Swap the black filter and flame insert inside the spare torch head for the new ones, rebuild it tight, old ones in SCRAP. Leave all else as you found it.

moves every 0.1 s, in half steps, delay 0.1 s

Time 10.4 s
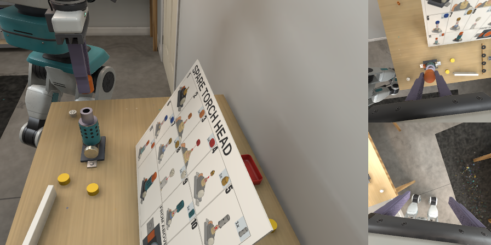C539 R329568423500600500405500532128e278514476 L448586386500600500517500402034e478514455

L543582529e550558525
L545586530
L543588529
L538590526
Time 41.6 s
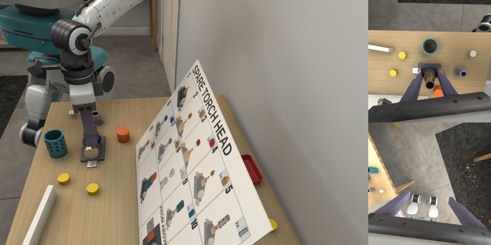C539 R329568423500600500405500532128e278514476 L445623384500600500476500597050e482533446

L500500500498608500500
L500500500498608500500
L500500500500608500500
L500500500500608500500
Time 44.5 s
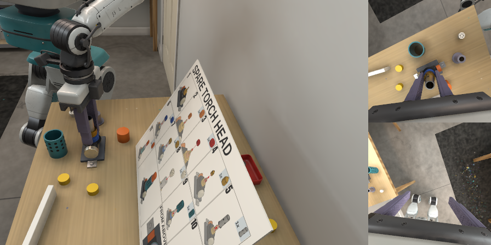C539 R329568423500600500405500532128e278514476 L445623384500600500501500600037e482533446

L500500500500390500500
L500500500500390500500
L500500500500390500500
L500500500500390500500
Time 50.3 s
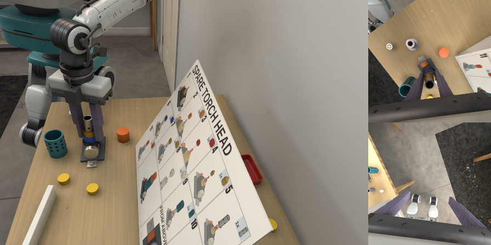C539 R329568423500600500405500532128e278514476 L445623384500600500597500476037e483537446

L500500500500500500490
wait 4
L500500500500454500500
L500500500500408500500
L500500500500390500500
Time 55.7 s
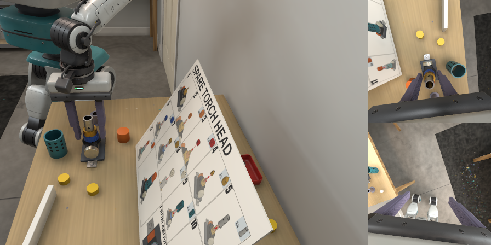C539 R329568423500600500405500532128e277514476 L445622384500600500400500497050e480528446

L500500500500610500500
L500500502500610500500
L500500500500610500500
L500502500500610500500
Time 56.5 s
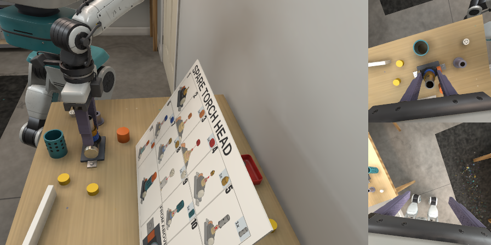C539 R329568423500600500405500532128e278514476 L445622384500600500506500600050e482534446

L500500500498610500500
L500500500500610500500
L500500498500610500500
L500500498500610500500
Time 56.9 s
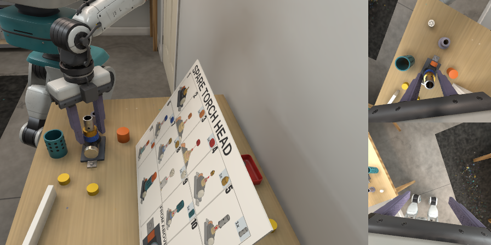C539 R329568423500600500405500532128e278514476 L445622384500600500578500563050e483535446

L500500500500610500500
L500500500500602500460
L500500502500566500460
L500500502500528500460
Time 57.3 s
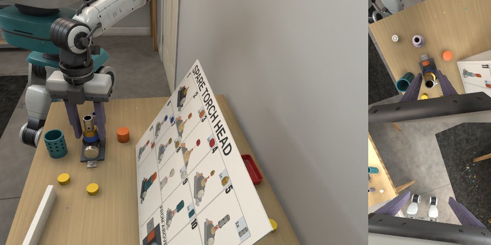C539 R329568423500600500405500532128e278514476 L445622384500600500599500488050e483536446

L500500500500508500500
L500500500500502500461
hold
hold
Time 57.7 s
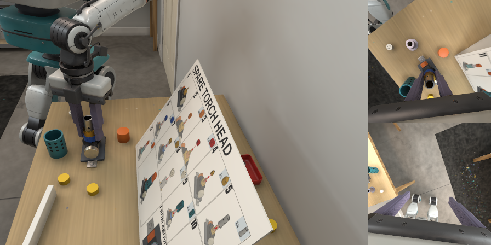C539 R329568423500600500405500532128e278514476 L445622384500600500597500475037e484537446

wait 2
L500500500500456500500
L500500500500410500500
L500500500500394500500e498498500
L500500500500394500500
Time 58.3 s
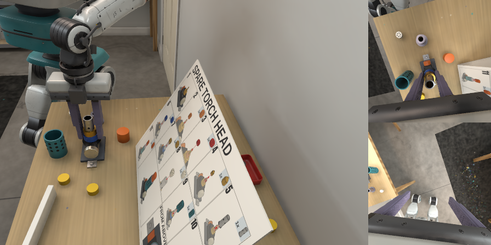C539 R329568423500600500405500532128e278514476 L445622384500600500598500517037e483536446

L500500500500394500500
L500500500500394500500
L500498500500394500500
L500498500500394500500
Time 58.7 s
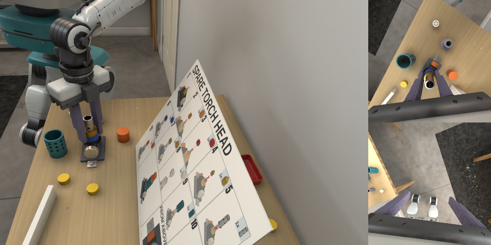C539 R329568423500600500405500532128e278514476 L445622384500600500556500583037e483535446

L500498500500394500500
L500498500500394500500
L500498500500394500500
L500498500500394500500e500498500
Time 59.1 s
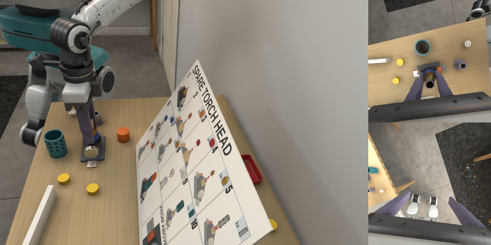C539 R329568423500600500405500532128e278514476 L445622384500600500490500600037e482532446

L500498500500394500500
L500498500500394500500
L500498500500394500500
L500498500500394500500
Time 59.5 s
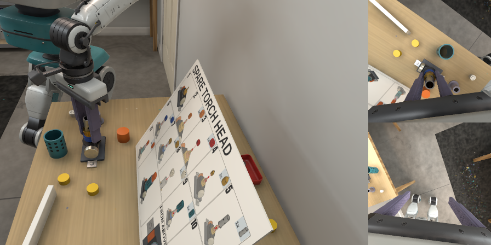C539 R330568423500600500405500532128e278514476 L445622384500600500416500554037e481531446

L500498500500394500500
L500496500500394500500
L500496500500394500500
L500496502500392500500
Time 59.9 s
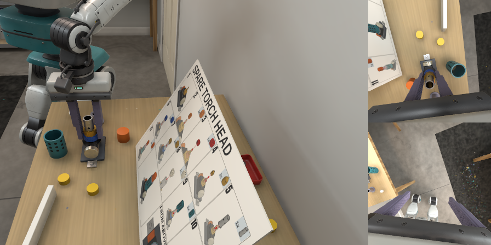C539 R329568423500600500405500532128e278514476 L445622384500600500401500487037e480528446

L500496502500392500500
L500496500500394500500
L500496500500394500500e480474496
L500496500500394500500
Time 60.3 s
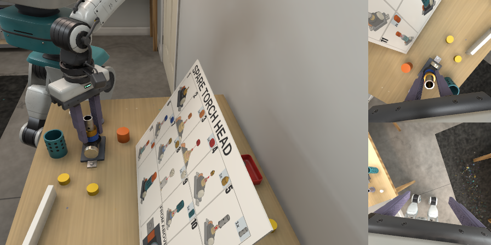C539 R330568423500600500405500532128e278514476 L445622384500600500449500414037e477525445

L500496500500394500500
L500496500500394500500
L500496500500394500500
L500498500500402500500
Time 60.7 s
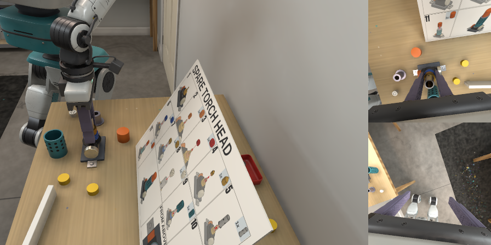C539 R330568423500600500405500532128e278514476 L445622384500600500526500403037e473519445

L500500500500438500500
hold
hold
hold
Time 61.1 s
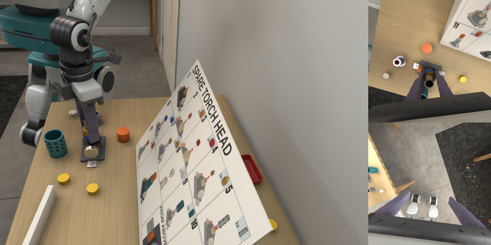C539 R330568423500600500405500532128e278514476 L445621384500600500559500420037e470516444

L500500502500500500510
hold
L500498500
hold
hold
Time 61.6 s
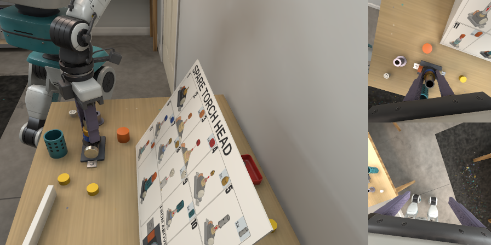C539 R329568423500600500405500532128e278514476 L445621384500600500559500420047e470516444

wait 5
L500496500
L500486500
L500472500e496486507
L500460500
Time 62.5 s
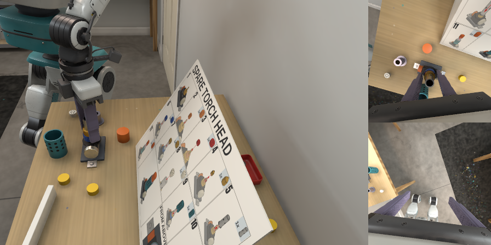C539 R329568423500600500405500532128e278514476 L445620384500600500559500420047e470516445

L500460500
L500472500
L500484500
hold
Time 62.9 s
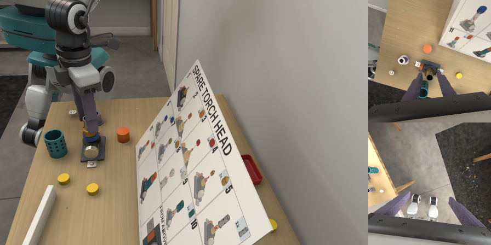C539 R329568423500600500405500532128e278514476 L445612384500600500559500420047e470512447

hold
L500502500500500500460
L500500500500500500460
L502500500500500500460
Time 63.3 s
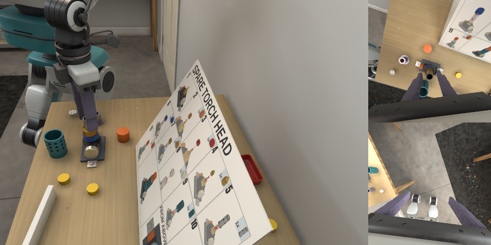C539 R329568423500600500405500532128e278514476 L445611384500600500559500420047e470512448

L500498500500500500466
L500500500
hold
hold
hold
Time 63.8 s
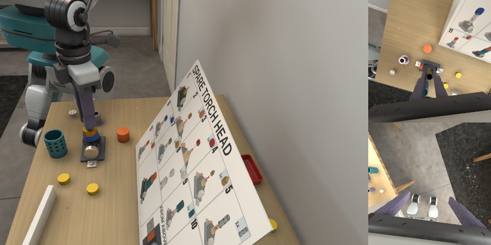C539 R329568423500600500405500532128e278514476 L445611384500600500559500420022e470512448

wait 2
L500488500
L500472500
L500446500
L500426500
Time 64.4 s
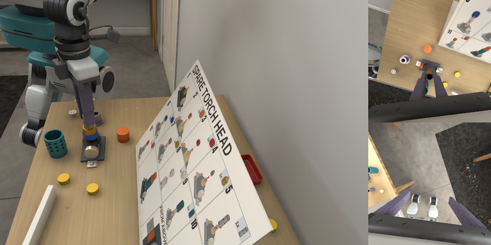C539 R329568423500600500405500532128e278514476 L445607384500600500559500420022e470511449

L498420502
L493430505502502498500
L481464512502514498500
L471500523500528500500
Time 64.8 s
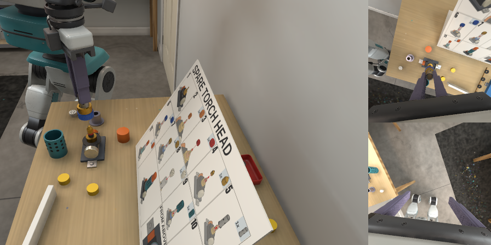C539 R329568423500600500405500532128e278514476 L444592385500600500558500418022e470507453

L469522524500536500500
L469530524500536502500
L469534522500536502500
L469532522500538500500
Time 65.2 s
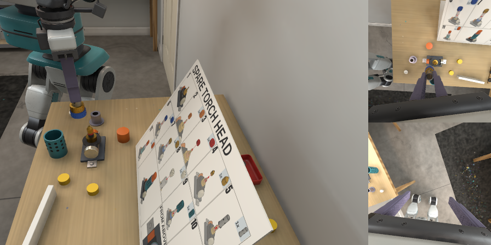C539 R329568423500600500405500532128e278514476 L438596390500600500538500407022e471507454

L471532523500538500500e497504493
L473534523502536500500
L476540520502530500500
L481548514500522502500
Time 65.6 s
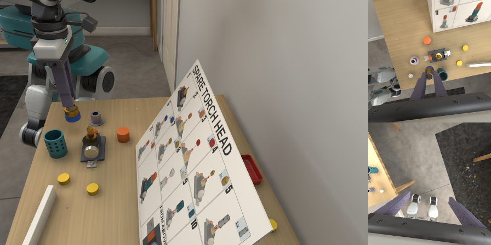C539 R329568423500600500405500532128e278514476 L431604395500600500508500400022e471509452

L490564508500512502500
L495574503
L498560502
L500538500
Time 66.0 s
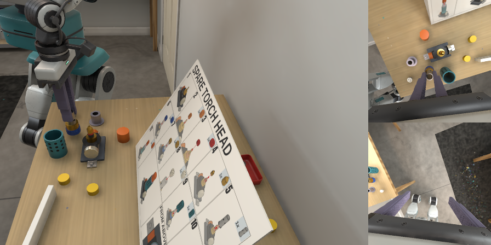C539 R330568423500600500405500532128e278514476 L429619397500600500500500400022e470513447

L500524500
L500518500498500500515
L500510500
hold
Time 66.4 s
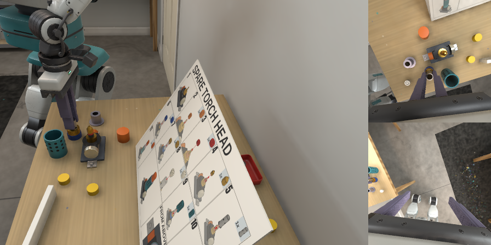C539 R330568423500600500405500532128e278514476 L429624397500600500500500400022e469515445

L500500500
hold
hold
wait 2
L500486500
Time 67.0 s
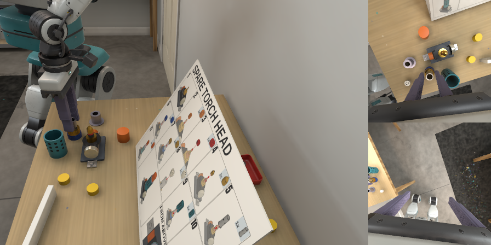C539 R329568423500600500405500532128e278514476 L429624397500600499500499400037e469515445

L500468498
L502450498
L505440497
L507452495502508500500
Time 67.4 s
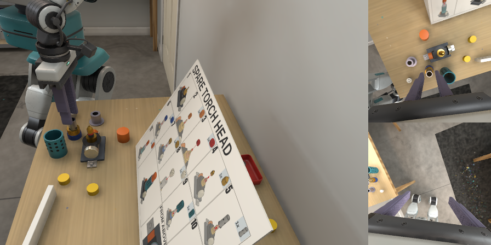C539 R329568423500600500405500532128e278514476 L429616396500600499500499400037e471513447

L510472492502518498495
L512484490500528498500
L512490490500534500500
L512492490500536500500
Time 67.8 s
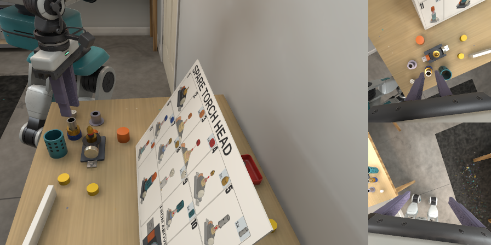C539 R329568423500600500405500532128e278514476 L431610395500600500487500401035e473512450

L514494491500536500500
L512496492500536500500
L512496490500536500500
L515496489500538500500
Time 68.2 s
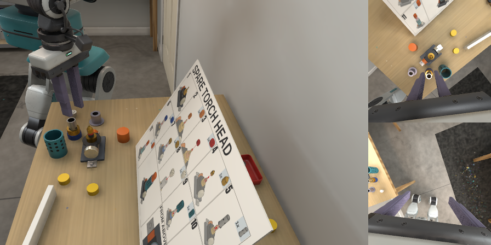C539 R329568423500600500405500532128e278514476 L434608393500600500458500409032e475515450

L514496491500538500500
L512496490500536500500
L512496490500536500500
L514498491500536498500
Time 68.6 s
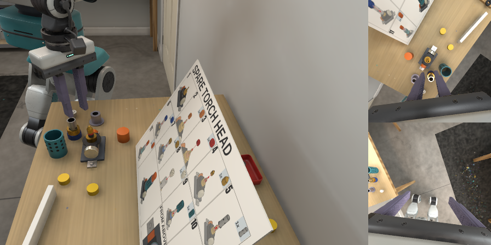C539 R329568423500600500405500532128e278514476 L437607390499600500434500425032e477518450

L515496489498536500500
L512496490500536500500
L512496490500536500500
L513496488500536500500
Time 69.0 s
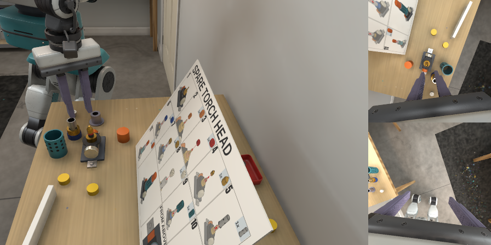C539 R330568423500600500405500532128e278514476 L440607388500600500416500446032e479521450

L515498489500536500500
L514500491500536500500
L514504491500536500500
L512512490500528500500
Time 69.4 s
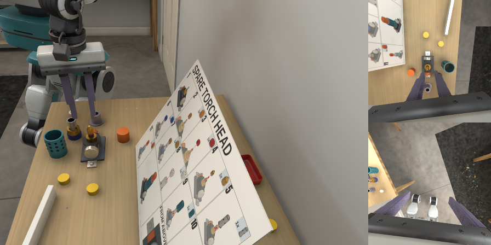C539 R329568423500600500405500532128e278514476 L443606386499600500404499471032e480523450

L512524490500516500500
L507540493
L505552497498502500500
L502542500
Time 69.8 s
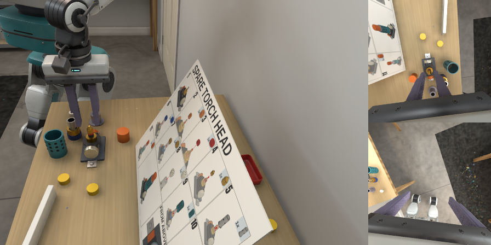C539 R329568423500600500405500532128e278514476 L445613384499600500402500482032e480525448

L500524500
hold
hold
L500500500500500500468
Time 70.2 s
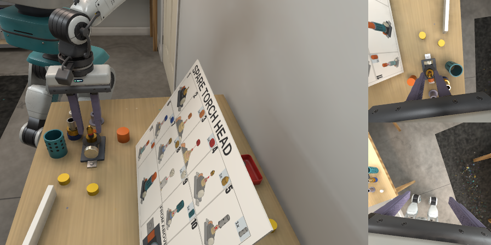C539 R329568423500600500405500532128e278514476 L445618384500600500402500482032e480527447

hold
hold
hold
hold
L500500500
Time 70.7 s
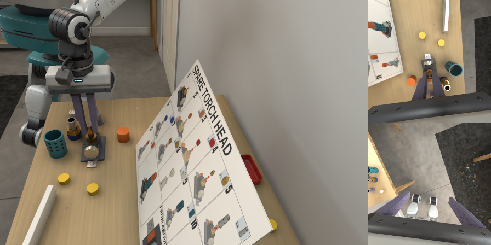C539 R329568423500600500405500532128e278514476 L445618384499600500402499482015e480527447

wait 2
L500500500500460498500
L500500500500422498500
L500500500500408500500
L500500500500406500500
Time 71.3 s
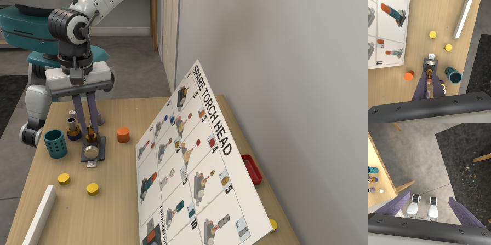C539 R329568423500600500405500532128e278514476 L445618384500600500415500447015e479526447

L500500500500406500500
L500500500500406500500e484476499
L500500500500406500500
L500500500500406500500
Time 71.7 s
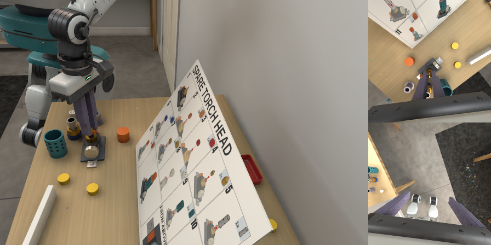C539 R329568423500600500405500532128e278514476 L445618384500600500470500405015e477522446

L500500500500408500500
L500500500500408500500
L500500500500406500500
L500500500500412500511e476476497
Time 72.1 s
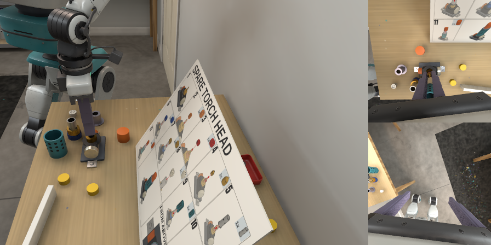C539 R329568423500600500405500532128e278514476 L445618384500600500539500408015e473517446

L500500500500442500500
L500500500500476500500
hold
hold
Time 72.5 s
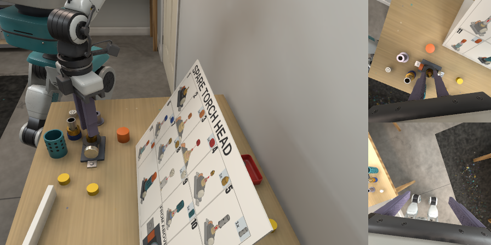C539 R329568423500600500405500532128e278514476 L445618384500600500568500427026e469514445

hold
L500500500500500500500
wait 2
L500500500500546500500
L500500500500592500500
L500502500500606500500
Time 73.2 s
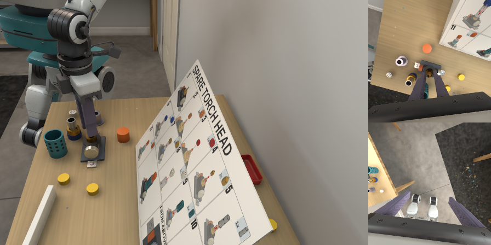C539 R329568423500600500405500532128e278514476 L445618384500600500550500413026e471515446

L500502500500608500500
L500500500500608500500
L500500500500608500500e514518501
L500500500500608500500
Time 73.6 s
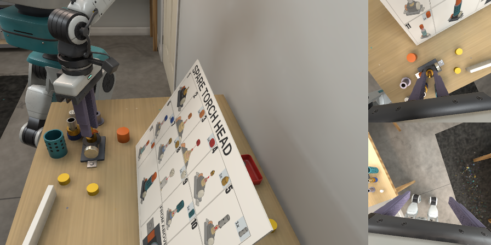C539 R329568423500600500405500532128e278514476 L445618384500600500471500404026e476521446

L500500500500608500500
L500500500500608500500
L500500500500608500500
L500500500500608500500
